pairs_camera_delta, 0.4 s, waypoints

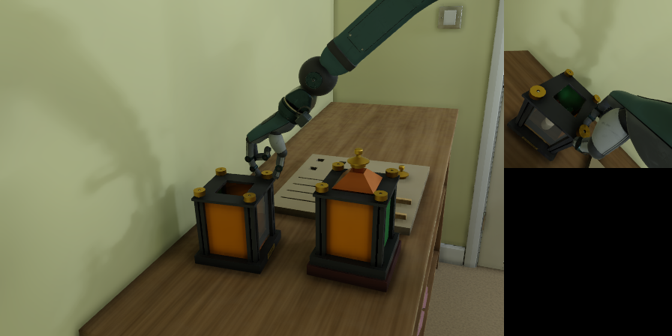R 31 9 1013, 6 92 38, -93 -8 35, 15, tips 17 25 124, 15 66 125, 7 44 69. Base. Camera 1353, -6 -92 -38

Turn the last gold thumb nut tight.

position x=+0 y=+0 z=+0 rotation rx=-0.1 ry=+0.0 rz=+0.0 grip=-11 thumb thumb_x=-16 thumb_y=+8 thumb_z=+0 index index_x=+15 index_y=-8 index_z=+0 middle middle_x=+0 middle_y=+0 middle_z=-1 | base forward=+0 left=+0 turn_left=+0.0
